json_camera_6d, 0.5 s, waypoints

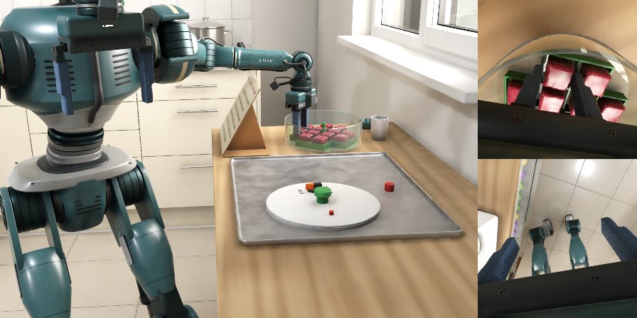R -189 -86 803, 2 95 31, -83 19 -52, 110. L 192 -94 1716, 3 95 31, 57 -27 78, 38. Base. Camera 492, -2 -95 -31
{"right": {"position": [-0.189, -0.086, 0.803], "rotation": [0.557, 0.247, -0.793, -0.830, 0.193, -0.523], "gripper": 0.110}, "left": {"position": [0.192, -0.094, 1.716], "rotation": [-0.823, -0.154, 0.547, 0.567, -0.266, 0.779], "gripper": 0.038}, "base": [0.000, 0.000, 0.000]}

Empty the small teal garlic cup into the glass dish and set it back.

{"right": {"position": [-0.189, -0.086, 0.803], "rotation": [0.557, 0.247, -0.793, -0.830, 0.193, -0.523], "gripper": 0.110}, "left": {"position": [0.189, -0.170, 1.692], "rotation": [-0.823, -0.154, 0.547, 0.567, -0.266, 0.779], "gripper": 0.038}, "base": [0.000, 0.000, 0.000]}
